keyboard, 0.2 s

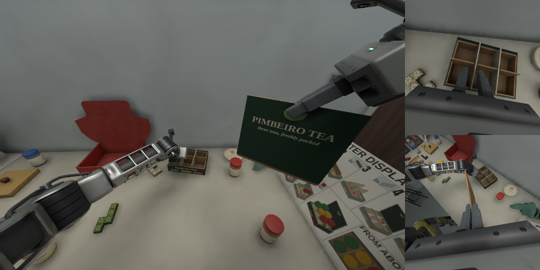R 173 103 233, -55 75 36, 54 0 84, 2. L -115 477 508, 8 79 61, 99 0 -13, 22. Base. Camera 1359, 0 56 83, 100 0 0

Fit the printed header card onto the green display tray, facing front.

R> x2 L> a24 r24 s16 i1 q2
